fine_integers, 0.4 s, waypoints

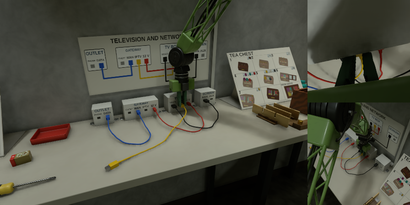R 894 -160 35, -1 1 -100, -64 -77 0, 15. Base. Camera 549 553 361, 55 -76 -35, -82 -57 -6
89364,-15988,3515,-29511,10722,186,1462,0,0,0

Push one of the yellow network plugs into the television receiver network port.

90185,-16640,3412,-29527,10716,70,0,9,2,-10
